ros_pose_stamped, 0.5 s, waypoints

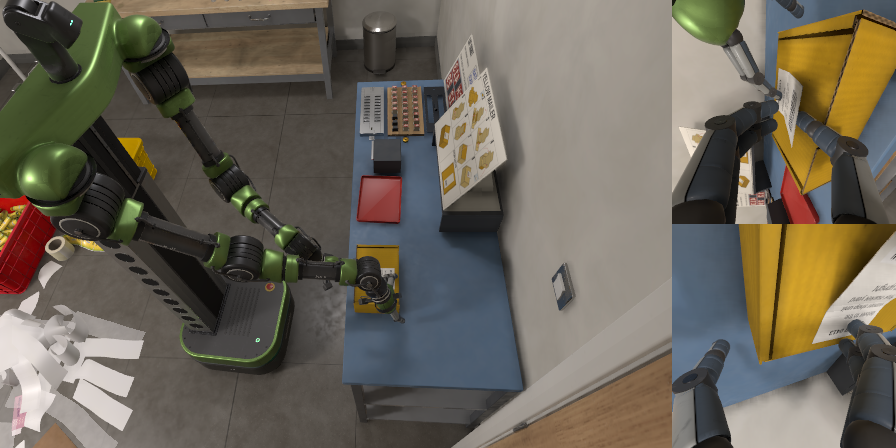R 769 -131 867, 28 41 -87, -29 90 33, 126, tips 0 -71 145, 12 75 145, -12 70 147. L 652 -73 910, 91 6 -40, -40 -3 -91, 18, tips 0 21 146, 12 -14 147, -12 -14 147. Base. Camera 759 -684 2155, -14 53 -83, 99 13 -9
right_pose: {position: {x: 0.7688, y: -0.1307, z: 0.8674}, orientation: {x: -0.117, y: 0.960, z: 0.191, w: 0.171}}
right_gripper: {position: 0.1260}
right_thumb: {thumb_x: 0.0000, thumb_y: -0.0710, thumb_z: 0.1452}
right_index: {index_x: 0.0115, index_y: 0.0746, index_z: 0.1447}
right_middle: {middle_x: -0.0115, middle_y: 0.0696, middle_z: 0.1465}
left_pose: {position: {x: 0.6522, y: -0.0730, z: 0.9105}, orientation: {x: -0.614, y: 0.571, z: -0.373, w: 0.399}}
left_gripper: {position: 0.0175}
left_thumb: {thumb_x: 0.0000, thumb_y: 0.0205, thumb_z: 0.1462}
left_index: {index_x: 0.0115, index_y: -0.0143, index_z: 0.1467}
left_middle: {middle_x: -0.0115, middle_y: -0.0140, middle_z: 0.1466}
base: {forward: 0.0000, left: 0.0000, turn_left: 0.000}

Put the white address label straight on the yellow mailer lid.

right_pose: {position: {x: 0.7669, y: -0.1314, z: 0.8593}, orientation: {x: -0.114, y: 0.963, z: 0.171, w: 0.175}}
right_gripper: {position: 0.1109}
right_thumb: {thumb_x: 0.0000, thumb_y: -0.0702, thumb_z: 0.1454}
right_index: {index_x: 0.0115, index_y: 0.0424, index_z: 0.1518}
right_middle: {middle_x: -0.0115, middle_y: 0.0699, middle_z: 0.1463}
left_pose: {position: {x: 0.6301, y: -0.0744, z: 0.9119}, orientation: {x: -0.614, y: 0.572, z: -0.371, w: 0.397}}
left_gripper: {position: 0.0118}
left_thumb: {thumb_x: 0.0000, thumb_y: 0.0140, thumb_z: 0.1448}
left_index: {index_x: 0.0115, index_y: -0.0144, index_z: 0.1467}
left_middle: {middle_x: -0.0115, middle_y: -0.0137, middle_z: 0.1462}
base: {forward: 0.0001, left: -0.0001, turn_left: 0.000}
